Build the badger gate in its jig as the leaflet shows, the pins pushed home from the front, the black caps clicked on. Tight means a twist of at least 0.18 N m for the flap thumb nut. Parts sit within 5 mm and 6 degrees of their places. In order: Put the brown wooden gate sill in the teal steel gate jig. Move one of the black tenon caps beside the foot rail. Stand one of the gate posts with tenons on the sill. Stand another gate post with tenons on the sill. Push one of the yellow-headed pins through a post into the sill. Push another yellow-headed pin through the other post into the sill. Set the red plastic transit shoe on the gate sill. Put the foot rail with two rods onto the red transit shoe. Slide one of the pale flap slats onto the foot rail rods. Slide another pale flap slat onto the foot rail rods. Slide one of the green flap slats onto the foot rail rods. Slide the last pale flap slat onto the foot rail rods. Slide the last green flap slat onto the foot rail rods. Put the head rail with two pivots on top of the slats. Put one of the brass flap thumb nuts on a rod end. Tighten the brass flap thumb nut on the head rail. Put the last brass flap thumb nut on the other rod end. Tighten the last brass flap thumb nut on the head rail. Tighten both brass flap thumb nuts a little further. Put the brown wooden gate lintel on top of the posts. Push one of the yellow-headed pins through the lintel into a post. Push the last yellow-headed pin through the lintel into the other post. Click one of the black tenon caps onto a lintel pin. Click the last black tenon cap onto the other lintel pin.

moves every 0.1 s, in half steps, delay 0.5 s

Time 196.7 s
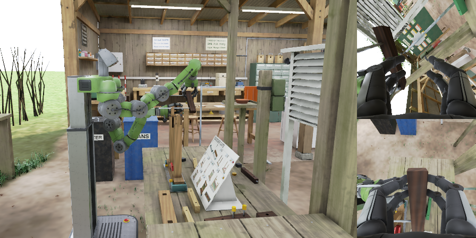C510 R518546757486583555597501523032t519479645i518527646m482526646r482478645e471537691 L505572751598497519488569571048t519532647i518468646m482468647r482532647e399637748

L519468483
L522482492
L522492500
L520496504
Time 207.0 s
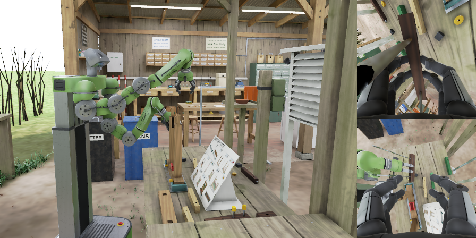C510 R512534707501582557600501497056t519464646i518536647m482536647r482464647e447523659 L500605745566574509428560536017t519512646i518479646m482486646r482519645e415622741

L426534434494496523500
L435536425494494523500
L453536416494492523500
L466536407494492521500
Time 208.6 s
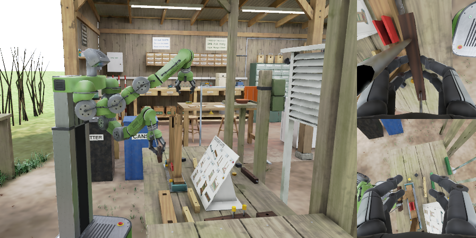C510 R512534707501582557600501497056t519464646i518536647m482536647r482464647e447523659 L472630686524597504404523514017t519512646i518479646m482486646r482519645e406609725

hold
hold
hold
hold
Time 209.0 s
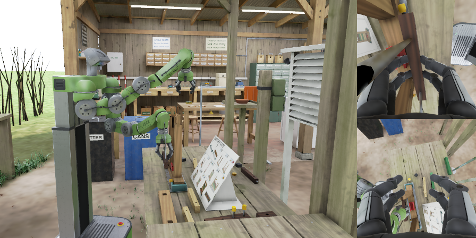C510 R512533707501582557600501497056t519464646i518536647m482536647r482464647e447523659 L482632667505600502400505505017t519512646i518479646m482486646r482519645e423598711

L500498502
L500498502
hold
hold
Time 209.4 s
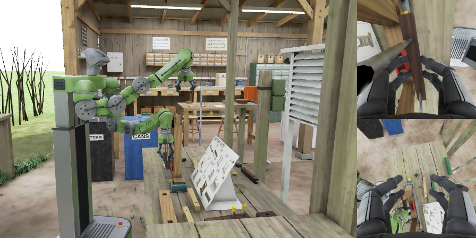C510 R512533707501582557600501497056t519464646i518536647m482536647r482464647e447523659 L483632665503600500400503504017t519512646i518479646m482486646r482519645e425597710

hold
L510496503r500457474
L525496506
L539496507
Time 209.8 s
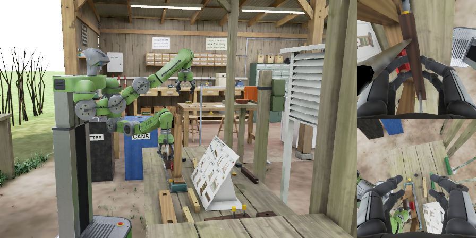C510 R512533707501582557600501497056t519464646i518536647m482536647r482464647e447523659 L484632665503600500400503505017t519512646i518479646m482486646r482519645e425597710

L545496508
L541494509498500498500
L529494508
L512496505
L502496502
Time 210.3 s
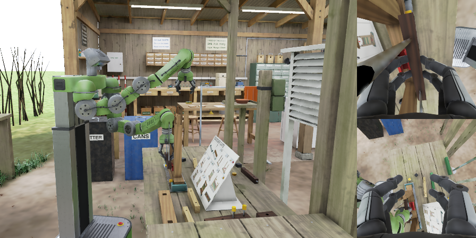C510 R512533707501582557600501497056t519464646i518536647m482536647r482464647e447523659 L487632666503600500400503505017t519512646i518479646m482486646r482519646e427597710

hold
hold
hold
hold
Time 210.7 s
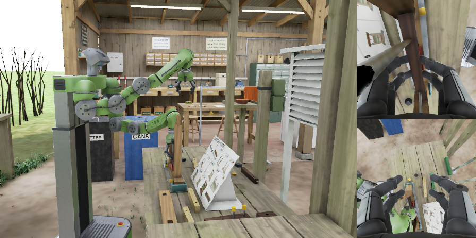C510 R512534707501582557600501497056t519464646i518536647m482536647r482464647e447523659 L496632667503600499400503505017t519512646i518479646m482486646r482519646e433595709

hold
L496496502
hold
hold
hold
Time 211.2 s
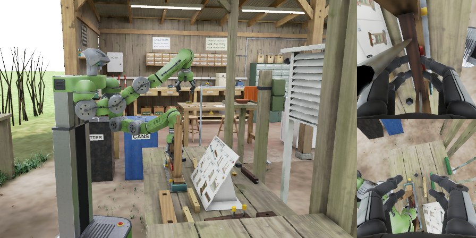C510 R512534707501582557600501497056t519464646i518536647m482536647r482464647e447523659 L496632667504600499400504505017t519512646i518479646m482486646r482519646e434595709

L498504498502498500500
L498510498
L498510498
L498510500
L498508500
L498504502
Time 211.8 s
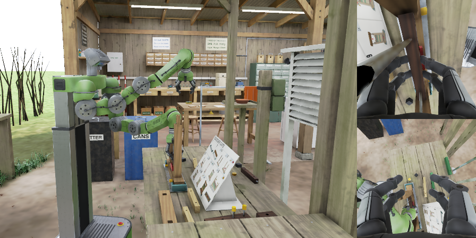C510 R512533707501582557600501497056t519464646i518536647m482536647r482464647e447523659 L496632668504600499400504505017t519512646i518479646m482486646r482519646e433595709

L498500500
L496498500
hold
hold
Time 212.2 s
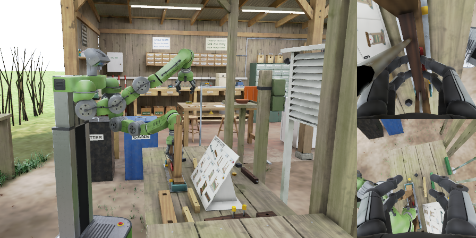C510 R512533707501582557600501497056t519464646i518536647m482536647r482464647e447523659 L496635667504600500400504504017t519512646i518479646m482486646r482519646e433597709

L498504500
L498512500
L498516500
L498514500
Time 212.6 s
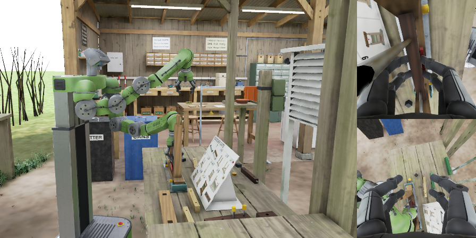C510 R512533707501582557600501497056t519464646i518536647m482536647r482464647e447523659 L496636667504600500400504504017t519512646i518479646m482486646r482519646e433598709

L498508500
L496504500
hold
L498502502
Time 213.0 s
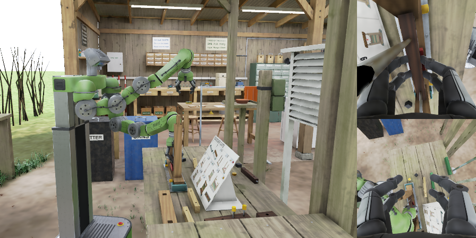C510 R512533707501582557600501497056t519464646i518536647m482536647r482464647e447523659 L496637667504600500400504504017t519512646i518479646m482486646r482519646e433599709

hold
hold
Rt500502501i500497500m500497500r500503500 Lt499475485i500537481m500537477r500466483
Rt500505500i500492499m500492499r500508499 Lt500491496i500514496m500514495r500487496
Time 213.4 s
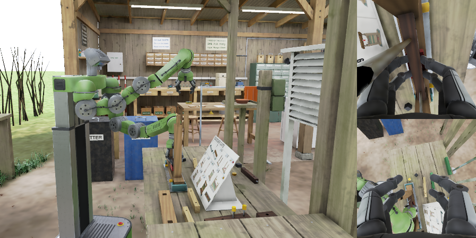C510 R512533707501582557600501497056t519464646i518536647m482536647r482464647e447523659 L496639667504600500400504504017t519512646i518479646m482486646r482519645e433600709

Rt500522494i500468490m500468490r500532490 Lt500501500i500500501m500500501r500500501
Rt500504499i500495499m500494499r500506499 Lt500501500i500499500m500499500r500501500
Rt500495501i500507502m500508502r500492502 Lt500501500i500499500m500499500r500501500
Lt500501499i500498499m500499499r500501499
Ri500508502 L498500500t500507500i500495500m500494500r500505500
Lt500513500i500491500m500489500r500509500
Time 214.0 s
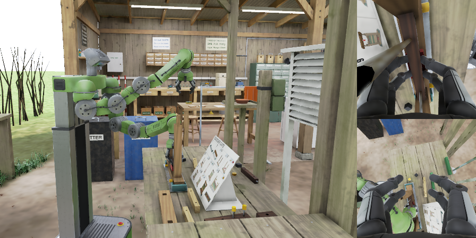C510 R512533707501582557600501497051t519466647i518533647m482533647r482467647e447523659 L496639667504600500400504504018t519513646i518479646m482486646r482520646e433600709

Lt500510500i500494500m500491500r500511500
Lt500505500i500498500m500495500r500510500
R498504496 L496496500i500502500r500502500
R504520480498502500500e513524489 L492486499i500504500r500496500
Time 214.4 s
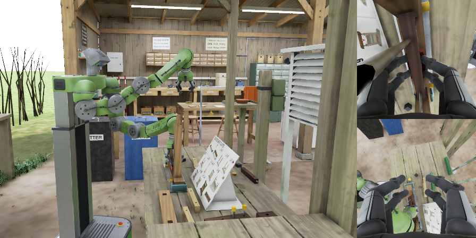C510 R512534707501582557600501497044t519469646i518529646m482529646r482471646e447523659 L496640667504600500400504504023t519515646i518476646m482483646r482522646e433601709

R510538457 L484474497r500494500
R519554438496504500500 L472454496
R522564428496504500500 L457440496i500502500
R522568424494504501500 L446446505502500496500
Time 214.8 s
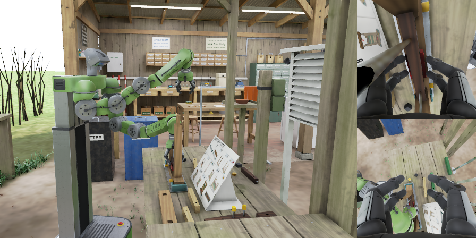C510 R512533707501582557600501497048t519468646i518531647m482532647r482468647e447523659 L496640667504600500400504504042t519527646i518469646m482474646r482532646e433601709

R522566424494504503500 L435466518501500494500
R522564426494502503500 L425496538503502490500
R520566426494502501500 L423520561503502488500e415530559
R520568424492502501500 L432526578503502488500e412532570
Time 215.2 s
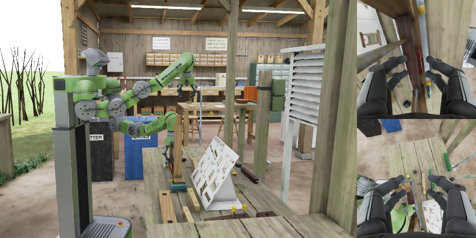C510 R515541699502583555600502495048t519468646i518532647m482532647r482468647e449530655 L493634667504600500400504504039t519527646i518472646m482473646r482528646e431598709

R519564422492502503500 L443520587503502488500e422540569
R519564422492502503500 L458516596503502488500
R519562422492502501500 L473512603503502490500
R517562420492502501500 L491508605503502492500
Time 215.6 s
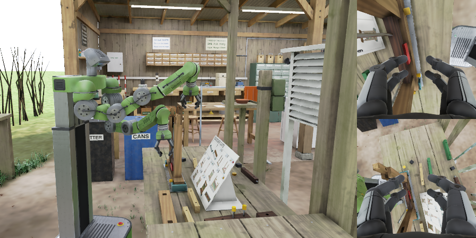C510 R520556681502585552600503492048t519468646i518532647m482532647r482468647e450538647 L480627671510600501401510504038t519527646i518473646m482473646r482528646e419598714

R513562419492500501500 L505508606503502492500
R509562417492500501500e507506465 L521508603503502492500e483510517
R505562417490500499500 L535510599505502490500
R497560418490498499500e503530466 L548514592505502490500e497512506
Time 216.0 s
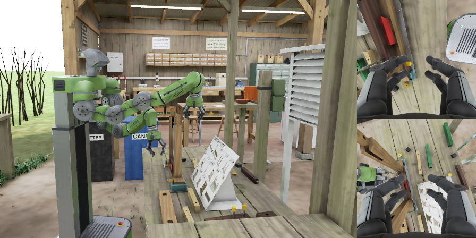C510 R525571664501588548599504491048t519468646i518532647m482532647r482468647e452543639 L468632689520598501402520506037t519527646i518473646m482473646r482528646e401607730

R489560419490498501500 L556516588505502490500
R479558417490498499500 L563518585507502489500
R469558420490496499500 L565520581507502487500
R461556421488494499500 L560520571507502489500
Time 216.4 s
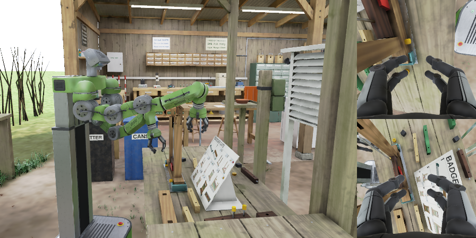C510 R528585646500590543599505490048t519468646i518532647m482532647r482468647e454546631 L470633712527596501404527509037t519527646i518473646m482473646r482528646e392611739

R455554424488494499500 L551516560505502492500
R454554426488494499500e485524487 L529510538503500494500e522518504
R454552426488494499500
R451552424488494497500
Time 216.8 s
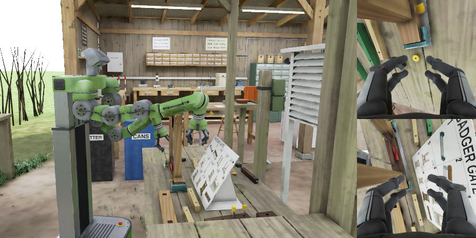C510 R526598627499593537600504492048t519468646i518532647m482532647r482468647e453554623 L482637731534594503406534511037t519527646i518473646m482473646r482528646e394615741

R451552422486492497500
R453552422486492499500
R453550424486492499500
R453550424486490499500
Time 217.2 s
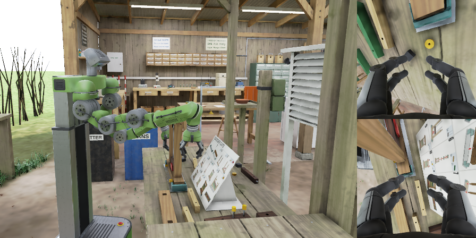C510 R518611610499596528600503496048t519468646i518532647m482532647r482468647e447563618 L493640743539592506409538514037t519527646i518473646m482473646r482528646e400618742

R453550422484490499500
R455548422484490499500 L498498502
R455548424486490499500
R460542431486492497500
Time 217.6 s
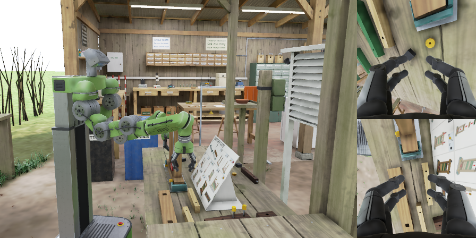C510 R507623592499598519600501501048t519468646i518532647m482532647r482468647e439572613 L493640743540591506409539514037t519527646i518473646m482473646r482528646e400619742

R467534445488492497500
R479518470
hold
hold
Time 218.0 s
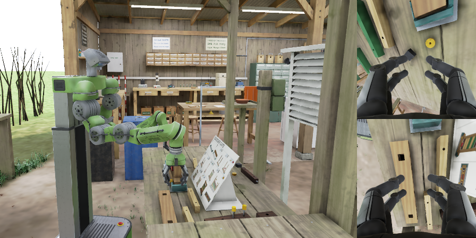C510 R497634575499600508600500509048t519468646i518532647m482532647r482468647e432581609 L493640743540591506409539514037t519527646i518473646m482473646r482528646e400619742

hold
hold
hold
R500496504 L498500500
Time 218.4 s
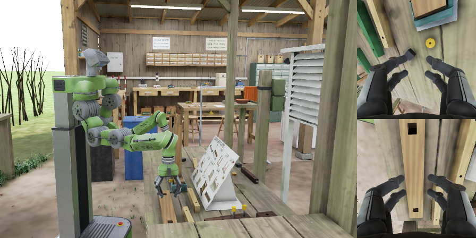C510 R491642563500600501599500514048t519468646i518532647m482532647r482468647e427587606 L493640743540591506409539514037t519527646i518473646m482473646r482528646e400619742

L500502502
hold
hold
R498498502 L498498500
hold
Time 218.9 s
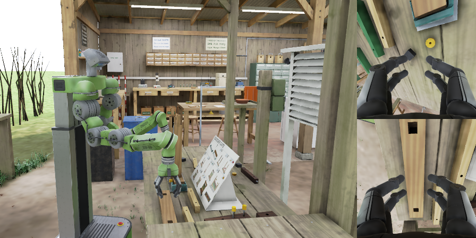C510 R491642563500600501599500514048t519468646i518532647m482532647r482468647e427587606 L493640743540591506409539514037t519527646i518473646m482473646r482528646e400619742

B505504500
B516513500
B528523501
R509500509498500502500 B536530501
B541534501
B541535501
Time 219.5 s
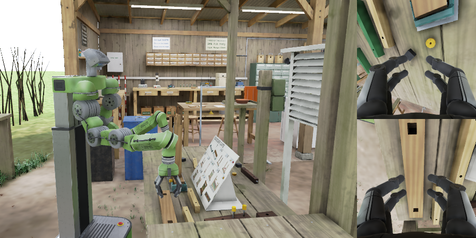C510 R491642563500600501599500514048t519468646i518532647m482532647r482468647e428587606 L494640743540591506409539514037t519527646i518473646m482473646r482528646e400619742

B536531501
B527522500
B516512500
hold
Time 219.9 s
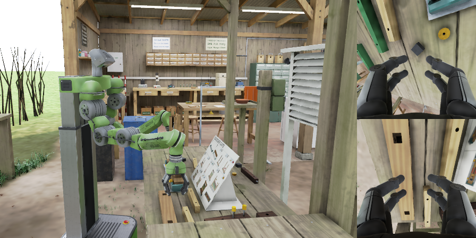C510 R502642570500600501599500514048t519468646i518532647m482532647r482468647e439587614 L505640750540591507409539513037t519527646i518473646m482473646r482528646e412619749

hold
hold
hold
hold
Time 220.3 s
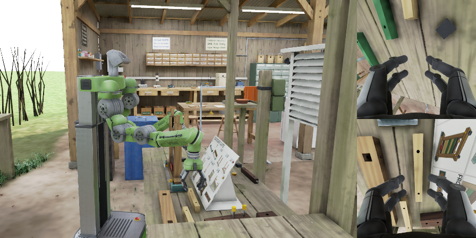C510 R521642583499600500599501514048t519468646i518532647m482532647r482468647e457587625 L523641763539592506409538513037t519527646i518473646m482473646r482528646e429619760

hold
L498500502
hold
hold
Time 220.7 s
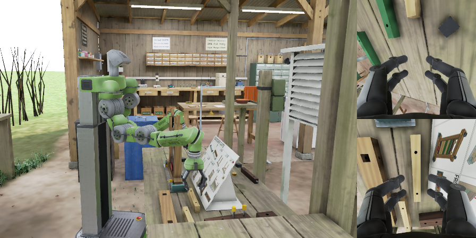C510 R521642582500600501599500514048t519468646i518532647m482532647r482468647e458587626 L523640762540591507409539513037t519527646i518473646m482473646r482528646e430619761

hold
R496510504
R496524504
R494540504
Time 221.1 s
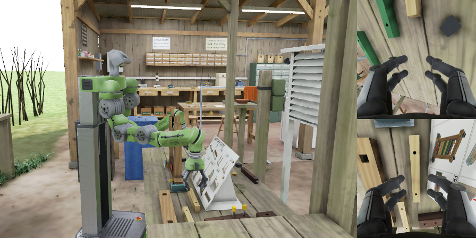C510 R522642583499600500599501514048t519468646i518532647m482532647r482468647e458587626 L524641763540592507409539513037t519527646i518473646m482473646r482528646e430619761

R494548502
R496548502
R498542502
R498530502
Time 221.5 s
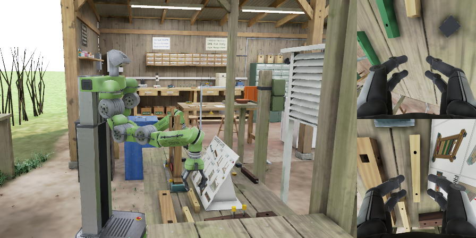C510 R521643583500600500599500514048t519468646i518532647m482532647r482468647e458588626 L524641763540591507409539513037t519527646i518473646m482473646r482528646e430619761

R498516502
R498506502
hold
hold
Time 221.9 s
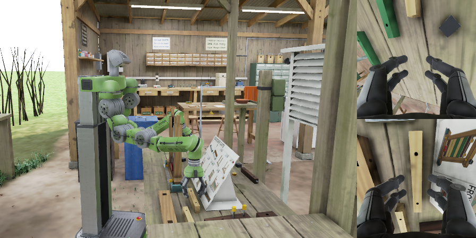C510 R521653583499600501599501514048t519468646i518532647m482532647r482468647e457593627 L524641763540591507409539513037t519527646i518473646m482473646r482528646e430619761

hold
Rt500505500i500495500m500495500r500505500
hold
Ri500495500m500495500r500505500
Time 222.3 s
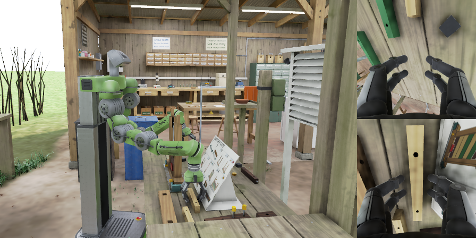C510 R521658584499600500599500514048t519468646i518532647m482532647r482468647e457596627 L524641763540591507409539513037t519527646i518473646m482473646r482528646e430619761

Rt500504500i500495500m500495500r500505500
Rt500504500i500495500m500495500r500505500
Rt500504500i500495500m500495500r500505500
Rt500504500i500495500m500495500r500505500
Rt500504500i500495500m500495500r500505500
Rt500504500i500495500m500495500r500505500
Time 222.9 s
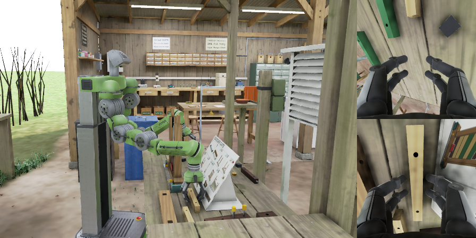C510 R521658584500600500599500514039t519472646i518527647m482527647r482473647e457596627 L524641763540591507409539513037t519527646i518473646m482473646r482528646e430619761

Rt500504500i500495500m500495500r500505500
Rt500504501i500499500m500499500r500501500
Rt500505499i500491497m500491497r500509497
Rt500515493i500476489m500476489r500524489
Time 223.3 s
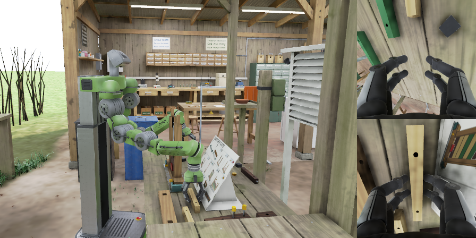C510 R521658584500600500599500514028t519477646i518521647m482522647r482479647e457596627 L524641763540591507409539513037t519527646i518473646m482473646r482528646e430619761

Rt500524487i500463479m500463479r500537479
R498494500t500526486i500461477m500461477r500539477
R498486500
R498474502
R498460502m500462478
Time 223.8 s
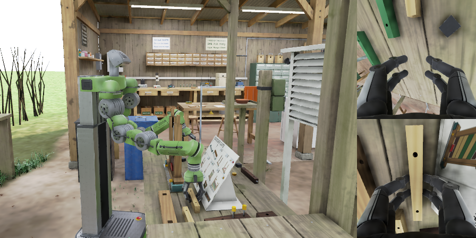C510 R521658584500600500599500514021t519482647i518518647m482519647r482482647e457596627 L524641763540591507409539513037t519527646i518473646m482473646r482528646e430619761

R498452502
R498454502
R498468502
R500484500
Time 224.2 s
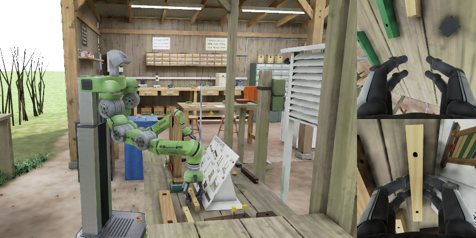C510 R521657583500600500599500514017t519483646i518517646m482517646r482483646e457595627 L524641763540591507409539513037t519527646i518473646m482473646r482528646e430619761

R498494500
hold
R498498502
R498496502 L498498502
